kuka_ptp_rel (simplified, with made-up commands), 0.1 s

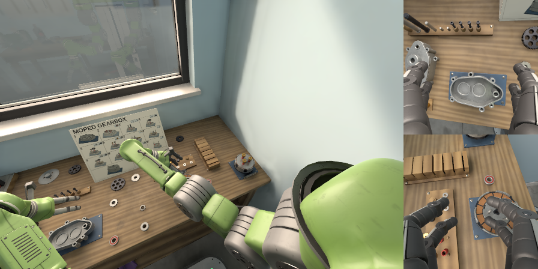R joints -29 18 53 22 80 153 -38, 527 -102 123, -8 -65 -76, -99 12 0, 57, tips 18 -41 147, 18 33 147, -18 31 147, -18 -31 147. L joints 26 -27 78 66 146 113 -152, 512 394 165, 40 14 -91, 3 -99 -15, 126, tips 18 74 147, 18 -74 147, -18 -74 147, -18 74 147. Torso joints 789. Base. Camera 107 -31 777, 64 -28 -72, -41 -91 0

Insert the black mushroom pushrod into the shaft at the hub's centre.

R: PTP_REL {A1 1.44, A2 2.95, A3 -3.46, A4 0.64, A5 2.75, A6 -0.18, A7 2.82}
R: GRIP(39.3)
R: SET_thumb({thumb_x 0.0, thumb_y 5.9, thumb_z 0.0})
R: SET_index({index_x 0.0, index_y 2.3, index_z 0.0})
R: SET_middle({middle_x 0.0, middle_y 2.5, middle_z 0.1})
R: SET_ring({ring_x 0.0, ring_y -2.5, ring_z 0.0})
L: PTP_REL {A1 0.01, A2 -0.03, A3 -0.07, A4 0.04, A5 0.05, A6 -0.09, A7 0.03}
